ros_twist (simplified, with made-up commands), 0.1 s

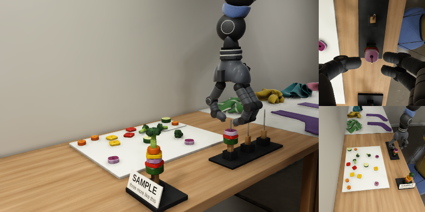R 545 -136 120, -2 1 -100, -94 35 2, 39, tips 0 -32 158, 15 30 160, -15 30 160. Camera 291 642 349, 52 -82 -21, -85 -53 -4

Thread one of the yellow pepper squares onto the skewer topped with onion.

twist: {linear: {x: 0.158, y: 0.042, z: 0.105}, angular: {x: 0.00, y: 0.00, z: 0.00}}
gripper: {position: 0.043}
thumb: {thumb_x: 0.000, thumb_y: 0.000, thumb_z: 0.000}
index: {index_x: 0.000, index_y: 0.000, index_z: 0.000}
middle: {middle_x: 0.000, middle_y: 0.000, middle_z: 0.000}
